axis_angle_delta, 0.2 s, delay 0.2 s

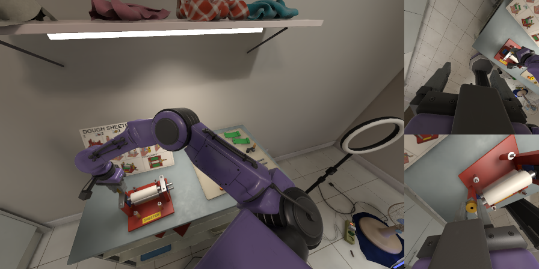R 554 20 155, 0 0 -100, -69 -72 0, 26. L 550 301 475, 0 0 -100, 0 -100 0, 94. Base. Head -42 42. Camera 112 -56 717, 55 -50 -67, -67 -74 0

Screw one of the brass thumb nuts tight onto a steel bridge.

right position: 0.0 0.0 0.0; rotation: 0.00 0.00 -1.00 43.1; gripper: 4.1
left position: 0.0 0.0 0.0
base: 0.0 0.0 0.0
head: 0.1 0.0
